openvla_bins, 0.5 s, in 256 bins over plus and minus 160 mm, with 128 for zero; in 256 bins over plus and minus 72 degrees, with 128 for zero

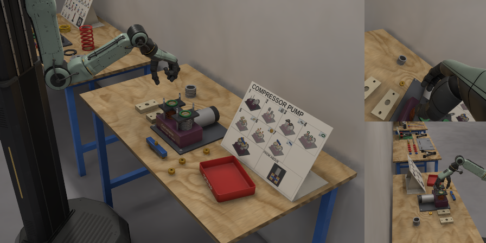R -78 -183 1911, 1 84 54, 84 -30 46, 45, tips 20 24 149, 30 88 150, 8 88 150, -13 48 79. Base. Camera 1103, -1 -84 -54

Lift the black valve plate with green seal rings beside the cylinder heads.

157 146 86 128 128 128 97 128 127 129 128 128 129 128 130 129 128 128 128 128 128 128
